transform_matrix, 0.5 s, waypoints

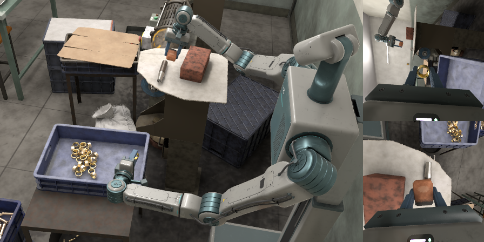R 597 -582 1026, 20 10 -98, 97 13 21, 43. L 650 -48 871, -9 -99 -14, 0 14 -99, 31. Camera 401 993 2103, 5 -72 -69, -99 -15 8
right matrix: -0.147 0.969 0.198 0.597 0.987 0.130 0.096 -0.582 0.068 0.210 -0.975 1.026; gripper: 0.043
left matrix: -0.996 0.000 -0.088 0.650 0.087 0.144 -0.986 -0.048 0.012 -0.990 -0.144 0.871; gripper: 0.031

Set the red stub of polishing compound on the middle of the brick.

right matrix: -0.169 0.986 -0.007 0.488 0.977 0.168 0.134 -0.655 0.133 0.016 -0.991 1.020; gripper: 0.034
left matrix: -0.996 0.001 -0.087 0.649 0.086 0.143 -0.986 -0.048 0.012 -0.990 -0.143 0.871; gripper: 0.000
